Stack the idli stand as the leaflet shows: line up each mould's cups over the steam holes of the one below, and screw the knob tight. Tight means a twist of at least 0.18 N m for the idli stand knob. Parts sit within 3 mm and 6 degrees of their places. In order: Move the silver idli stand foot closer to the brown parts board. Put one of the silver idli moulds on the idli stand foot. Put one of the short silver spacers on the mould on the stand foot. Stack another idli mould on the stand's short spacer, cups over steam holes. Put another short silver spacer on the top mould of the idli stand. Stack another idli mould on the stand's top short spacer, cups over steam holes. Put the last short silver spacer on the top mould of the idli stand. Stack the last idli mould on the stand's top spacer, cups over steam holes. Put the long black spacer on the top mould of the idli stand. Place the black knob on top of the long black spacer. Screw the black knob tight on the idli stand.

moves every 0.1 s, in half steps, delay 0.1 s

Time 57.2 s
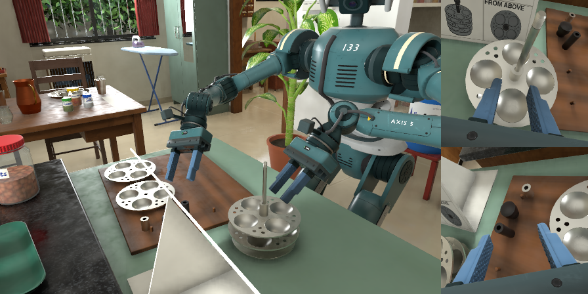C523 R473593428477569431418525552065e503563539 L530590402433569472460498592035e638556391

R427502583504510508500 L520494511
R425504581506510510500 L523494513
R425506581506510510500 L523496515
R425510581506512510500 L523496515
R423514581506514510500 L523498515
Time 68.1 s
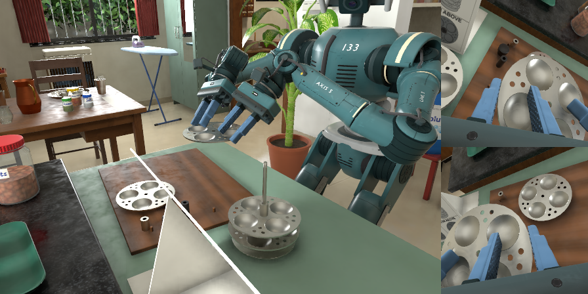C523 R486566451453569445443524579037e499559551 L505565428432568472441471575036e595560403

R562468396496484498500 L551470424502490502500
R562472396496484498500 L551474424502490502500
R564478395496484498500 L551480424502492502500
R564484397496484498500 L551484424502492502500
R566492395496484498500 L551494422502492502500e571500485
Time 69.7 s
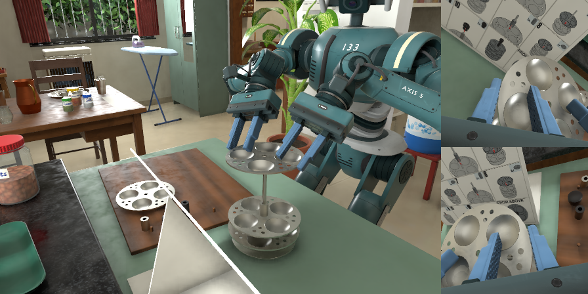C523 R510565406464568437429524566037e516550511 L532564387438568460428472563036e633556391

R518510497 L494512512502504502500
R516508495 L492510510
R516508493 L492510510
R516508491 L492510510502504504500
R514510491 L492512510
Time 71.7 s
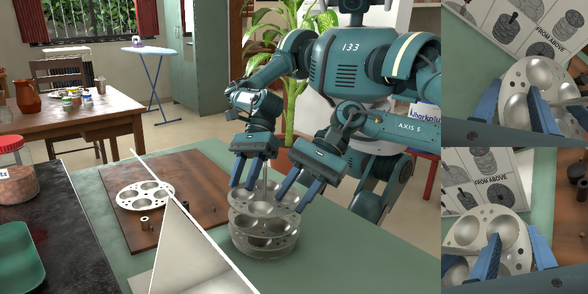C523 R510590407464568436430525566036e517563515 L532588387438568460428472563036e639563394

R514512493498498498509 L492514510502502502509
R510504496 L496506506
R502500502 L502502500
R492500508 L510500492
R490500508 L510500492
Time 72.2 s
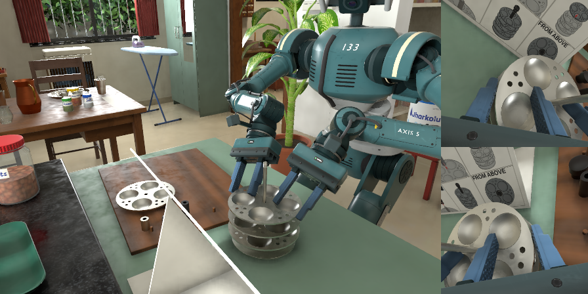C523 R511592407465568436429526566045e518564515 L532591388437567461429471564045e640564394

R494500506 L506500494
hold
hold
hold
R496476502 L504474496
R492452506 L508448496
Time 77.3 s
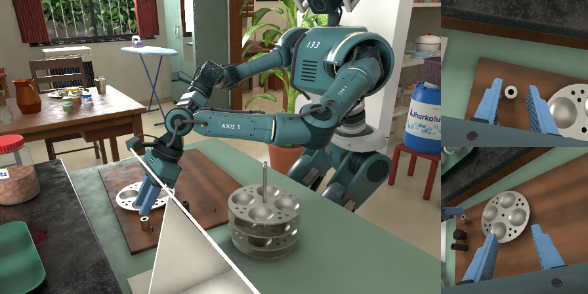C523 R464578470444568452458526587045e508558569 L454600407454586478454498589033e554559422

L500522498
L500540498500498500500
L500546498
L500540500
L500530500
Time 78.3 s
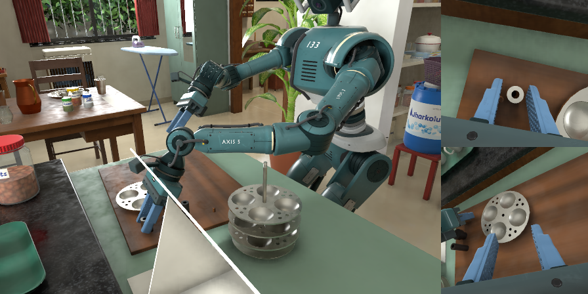C523 R464578470444568452458526587045e508558569 L454612406455586478453498588033e554563424

L500502502
hold
hold
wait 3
L500492500
L500482500
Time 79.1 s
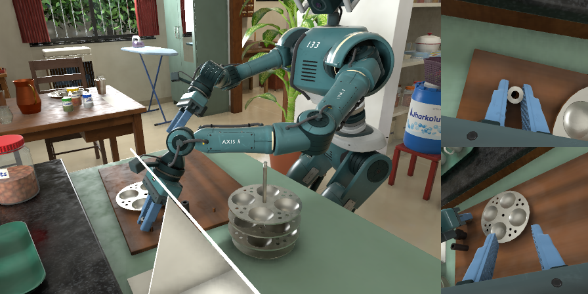C523 R464578470444568452458526587045e508558569 L454611406454586478453498588018e554563424

L500466500
L502454500
L518442497500492500500
L536434499500484500500
L556428502500478500500
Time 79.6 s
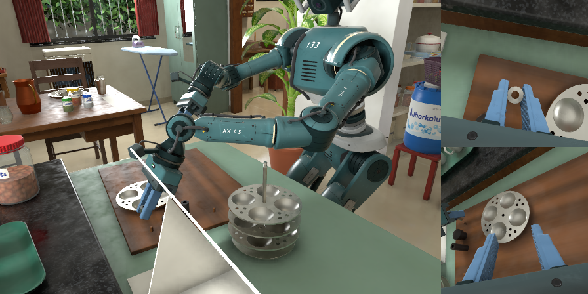C523 R464578470444568452458526587045e508558569 L455602406455586477451498587018e555560421

L570424505500476500500
L580426509500476500500
L586432511502476498500
L588438511502476498500
L590442508500476498500
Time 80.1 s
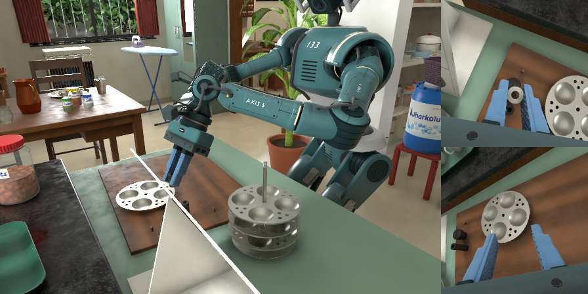C523 R464578470444568452458526587045e508558569 L474582408460586468434498575018e568555412

L594444506500476498500
L598448504502476498500
L602456502502478500500
L604462498500478500500
L606472490500478498500
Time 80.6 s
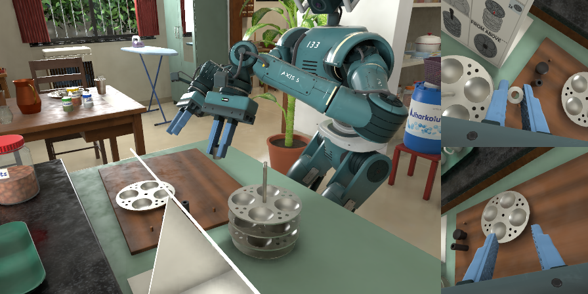C523 R464578470444568452458526587045e508558569 L499568409468586461420497560018e583549405

L603482484502478498500
L587494479502482498500
L563502480500486498500
L534504487
hold
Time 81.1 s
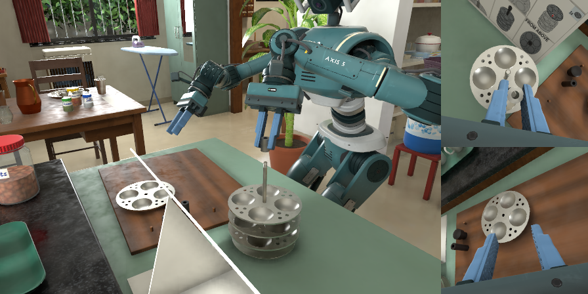C523 R465578470444568452457526587045e508558569 L523564405475586456411498545018e604539402

L502500500
hold
L500500496
L491504482
L485506471
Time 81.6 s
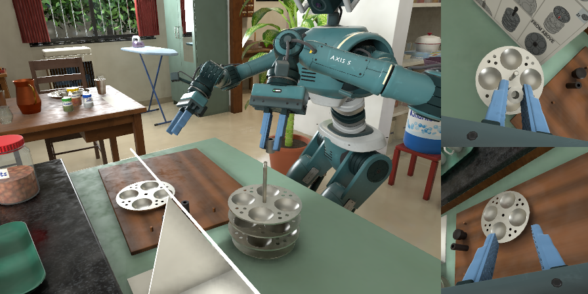C523 R464578470444568452458526587045e508558569 L525564403476586456411498545018e606538402

L485506471
L489504476
L493502484
L496502492
L498504498
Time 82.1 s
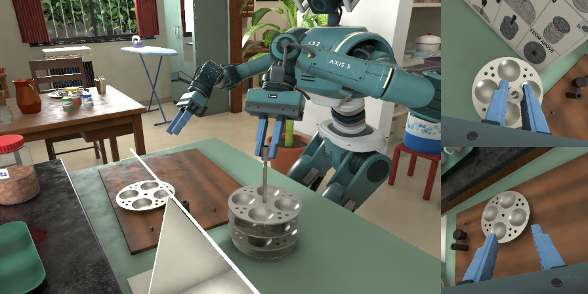C523 R464578470444568452458526587045e508558569 L522565397476587456411498545018e605539402

L500508500
L502510500
L500510500
L500512500
L500516500
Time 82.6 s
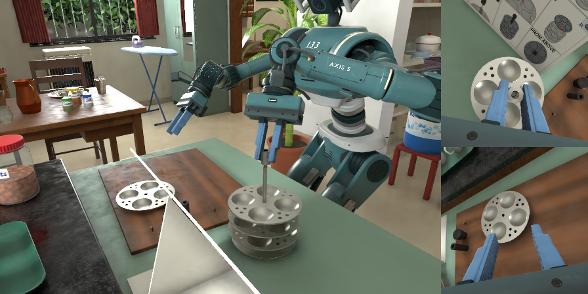C523 R464578470444568452458526587045e508558569 L521568397476586456411498545018e605539402

L500516500
L500512500
L500508500
hold
hold
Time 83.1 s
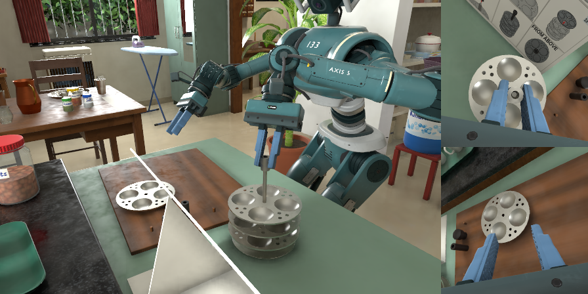C523 R464578470444568452458526587045e508558569 L521571397476586456411498545018e606539402

hold
hold
hold
L500498498
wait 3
L500516500
L500532500
L500544500
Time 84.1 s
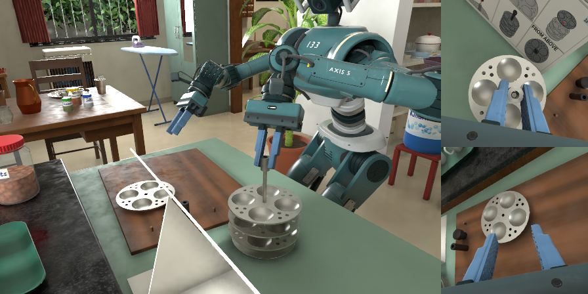C523 R464578470444568452458526587045e508558569 L521572397476586456411498545018e606539402

L502548500
L502550500
L500548500
L500542500
L500534500
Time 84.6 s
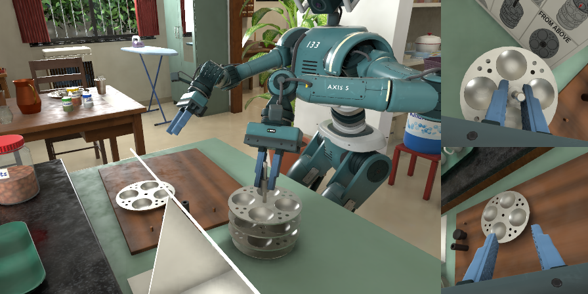C523 R464578470444568452458526587045e508558569 L521584397476586456410498545018e608539402

L500524500
L500514500500500500517
L500506500
hold
hold
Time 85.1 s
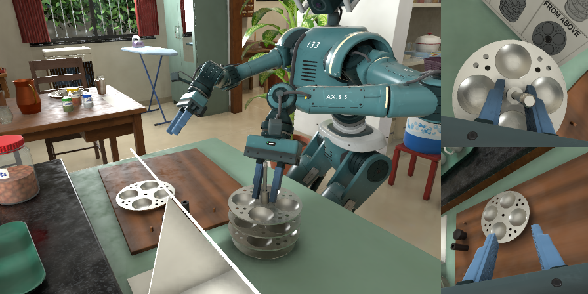C523 R464578470444568452458526587045e508558569 L521590397476586456410498544031e608540402

hold
hold
L504492512
L511482524
L519470537
L522462545
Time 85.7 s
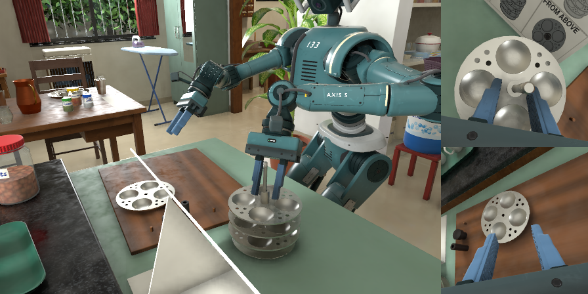C523 R464578470444568452458526587045e508558569 L522588399476586456410498545035e608539402

L508452546
L492444542
L481430537
L483416527e450516498
L494412498
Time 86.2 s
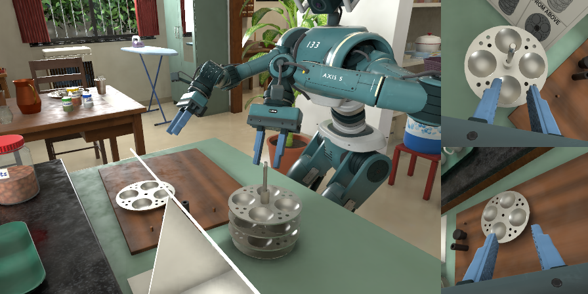C523 R464578470444568452458526587045e508558569 L523574411476586456411498545035e603541402

L507416470
L517434463
L519452471
L513474483
hold
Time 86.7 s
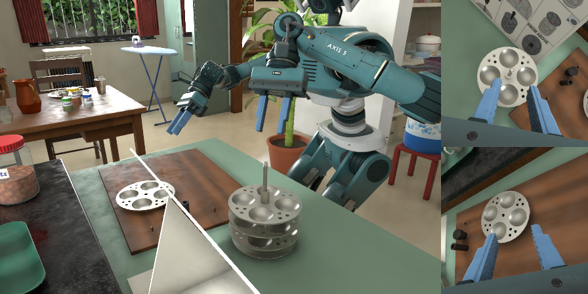C523 R464578470444568452458526587045e508558569 L525555406476587456411498545035e601539402

hold
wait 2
B500501501
B499503510
B498508526
B496514543
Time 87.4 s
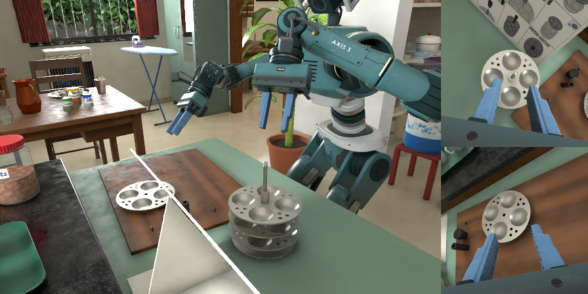C523 R465578469445568452457526586045e508558567 L527554404477586455410498544035e603538402

L502502498502500502500 B495519556
B495521563
B495521564
B495519558
B496515547
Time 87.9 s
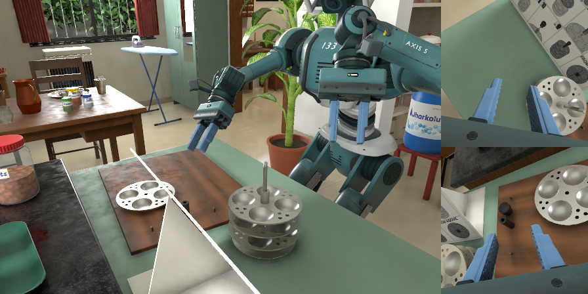C523 R487578433456568442440526576045e509558539 L561554383485587452403497525035e636538396

B497510531
L498498502 B499504513
hold
hold
hold
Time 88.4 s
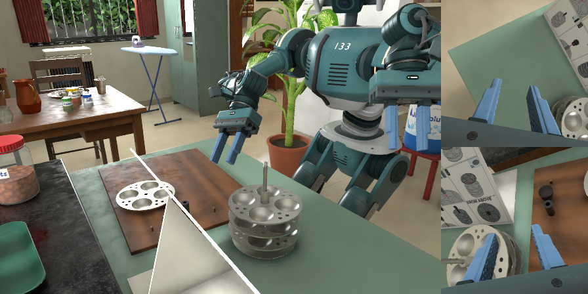C523 R500578418462568438433526570045e511558525 L578554376490587451401497515035e652538396

hold
R478508511498504502490 L471504519496510504500
R455516522496510502500 L439506538492520508500
R439520530496512504500 L418508551490526510500
R435518535496512504500 L410510558490528512500
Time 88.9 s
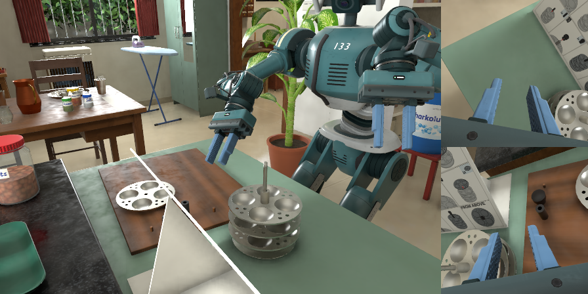C523 R495580421459567438435526572035e510559528 L572554380484585450403495522035e648540395

R431520539496512504500 L406510560491530514500
R431520539496512504500 L404510560491528514500
R433518539498512504500 L404512558493526514500
R435518539498510504500 L404514556495526514500
R437518538498510504500 L404518554497524514500
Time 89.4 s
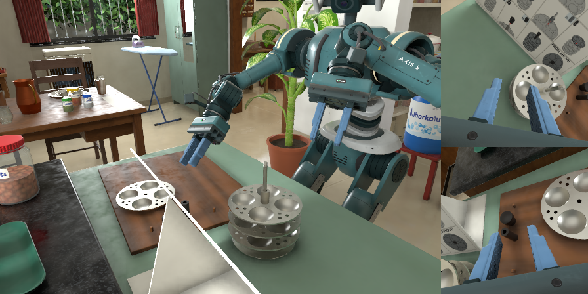C523 R477585431450563441442526577035e506562537 L547557396461577450413486547035e629548393

R439518536498508502500 L404522552496522512500
R441516536498506502500 L404526550496522512500
R443516534498506502500 L404528546496522512500
R449516532498506502500 L404532542496520512500
R451516532498504502500 L403536538498518510500
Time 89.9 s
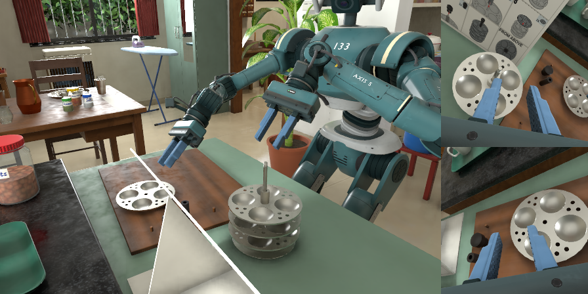C523 R461589441444561444447526581035e503564546 L521563410443570457426479564035e610556396

R455516530498504502500 L405540536498516510500
R459518526 L407544532498516510500
R463518523 L407550528500514510500
R465518521500502500500 L409552526500512508500
R469518519 L411554521500512506500
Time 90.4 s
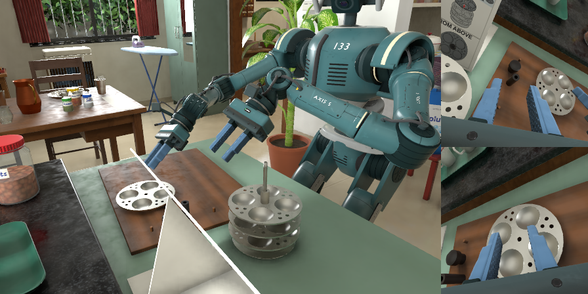C523 R450594448442560445449527582035e502565551 L496574419431564465438474575035e596563404

R471518517500502502500 L413558517500512506500
R473518515 L412562513500510506500
R476520513 L414564511500508506500
R480520513 L416566509500506506500
R482518511 L420566505500504504500
